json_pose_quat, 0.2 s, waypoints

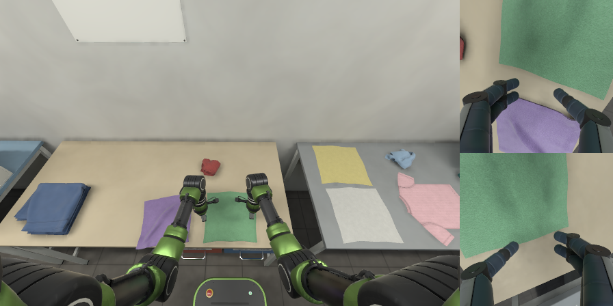R 492 -111 872, 27 -3 -96, 96 -11 27, 56, tips 0 -37 145, 12 36 147, -12 36 146. L 479 133 867, 23 0 -97, -96 -19 -23, 55, tips 0 36 146, 12 -35 147, -12 -35 146. Base. Head 0 52. Camera 109 0 1797, 62 0 -78, 0 -100 0
{"right": {"position": [0.492, -0.111, 0.872], "rotation": [0.102, 0.739, 0.660, 0.091], "gripper": 0.056, "thumb": [0.000, -0.037, 0.145], "index": [0.012, 0.036, 0.147], "middle": [-0.012, 0.036, 0.146]}, "left": {"position": [0.479, 0.133, 0.867], "rotation": [0.074, -0.765, 0.634, -0.091], "gripper": 0.055, "thumb": [0.000, 0.036, 0.146], "index": [0.012, -0.035, 0.147], "middle": [-0.012, -0.035, 0.146]}, "base": [0.000, 0.000, 0.000], "head": [0.001, 0.900]}

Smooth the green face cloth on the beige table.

{"right": {"position": [0.471, -0.120, 0.852], "rotation": [0.074, 0.700, 0.706, 0.073]}, "left": {"position": [0.468, 0.110, 0.851], "rotation": [0.072, -0.707, 0.700, -0.072], "thumb": [0.000, 0.037, 0.146], "index": [0.012, -0.036, 0.147], "middle": [-0.012, -0.036, 0.146]}, "base": [0.000, -0.001, 0.000], "head": [0.004, 0.901]}
